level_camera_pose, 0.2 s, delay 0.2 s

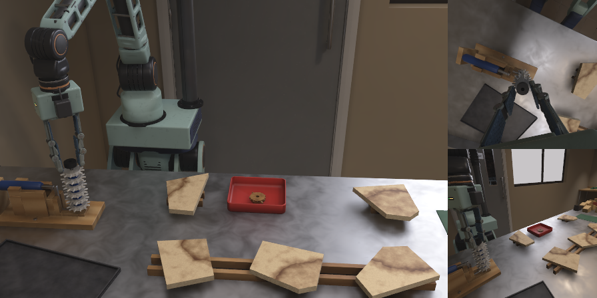R -380 570 1003, 0 100 -1, 85 1 53, 38. Camera 743, -1 48 88, 100 2 0
R405643501500600499585501553038

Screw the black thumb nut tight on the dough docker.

R405642501499600499516501599038
